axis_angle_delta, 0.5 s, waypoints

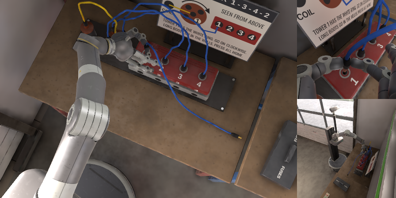R 795 120 187, 65 -50 -57, -62 -78 -1, 11, tips 0 -17 157, 30 94 177, 0 17 160, -30 94 177. Base. Camera 360 -190 1507, 19 13 -97, 58 -81 0

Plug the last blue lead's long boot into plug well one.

position: 0.0 0.3 -1.9; rotation: 0.66 0.75 -0.02 1.4; gripper: 0.0; thumb: 0.0 0.7 -0.3; index: 0.0 0.1 0.0; middle: 0.0 -1.3 -0.7; ring: 0.0 0.0 0.0
